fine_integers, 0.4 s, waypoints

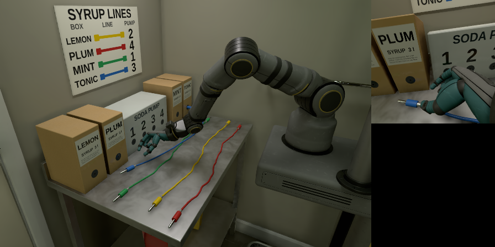R 592 159 61, 30 73 -62, 92 -39 0, 18, tips 13 18 104, 12 61 105, 5 37 63. Base. Camera 105 769 539, 41 -81 -43, -89 -45 0
59224,15927,6064,-20475,-13590,-9960,1815,1253,1798,10417,1238,6064,10488,534,3682,6266,0,0,0

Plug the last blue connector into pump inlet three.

61007,20068,1671,-19500,-14567,-9470,1843,1246,1886,10419,1229,5972,10488,526,3617,6220,-2,2,0
